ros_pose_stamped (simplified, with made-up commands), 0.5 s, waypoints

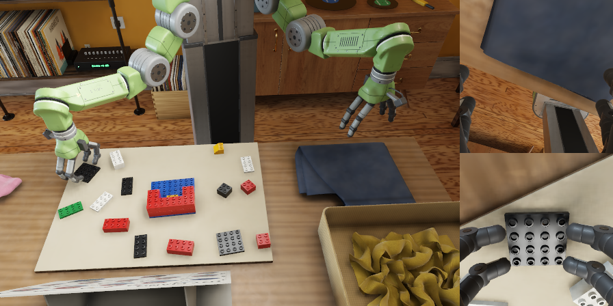R 295 -519 29, -1 1 -100, -83 56 1, 53, tips 18 -35 134, 18 34 134, -18 34 134, -18 -34 134. L 428 326 143, 0 0 -100, 20 -98 0, 126, tips 18 74 147, 18 -74 147, -18 -74 147, -18 74 147. Base. Camera 1120 -236 824, -69 15 -71, 23 97 -2
right_pose: {position: {x: 0.2945, y: -0.5191, z: 0.0286}, orientation: {x: 0.467, y: -0.884, z: -0.006, w: 0.001}}
right_gripper: {position: 0.0529}
right_thumb: {thumb_x: 0.0184, thumb_y: -0.0345, thumb_z: 0.1338}
right_index: {index_x: 0.0184, index_y: 0.0343, index_z: 0.1339}
right_middle: {middle_x: -0.0184, middle_y: 0.0339, middle_z: 0.1338}
right_ring: {ring_x: -0.0184, ring_y: -0.0342, ring_z: 0.1342}
left_pose: {position: {x: 0.4276, y: 0.3264, z: 0.1430}, orientation: {x: 0.995, y: 0.103, z: -0.001, w: 0.002}}
left_gripper: {position: 0.1261}
left_thumb: {thumb_x: 0.0184, thumb_y: 0.0740, thumb_z: 0.1466}
left_index: {index_x: 0.0184, index_y: -0.0741, index_z: 0.1465}
left_middle: {middle_x: -0.0184, middle_y: -0.0741, middle_z: 0.1465}
left_ring: {ring_x: -0.0184, ring_y: 0.0741, ring_z: 0.1465}
base: {forward: 0.0000, left: 0.0000, turn_left: 0.000}

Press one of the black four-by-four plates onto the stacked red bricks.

right_pose: {position: {x: 0.2937, y: -0.5185, z: 0.0126}, orientation: {x: 0.467, y: -0.884, z: -0.002, w: 0.000}}
right_gripper: {position: 0.0531}
right_thumb: {thumb_x: 0.0184, thumb_y: -0.0340, thumb_z: 0.1332}
right_index: {index_x: 0.0184, index_y: 0.0349, index_z: 0.1345}
right_middle: {middle_x: -0.0184, middle_y: 0.0342, middle_z: 0.1339}
right_ring: {ring_x: -0.0184, ring_y: -0.0341, ring_z: 0.1343}
left_pose: {position: {x: 0.4267, y: 0.3274, z: 0.1431}, orientation: {x: 0.995, y: 0.103, z: -0.001, w: 0.002}}
base: {forward: 0.0001, left: 0.0002, turn_left: 0.000}
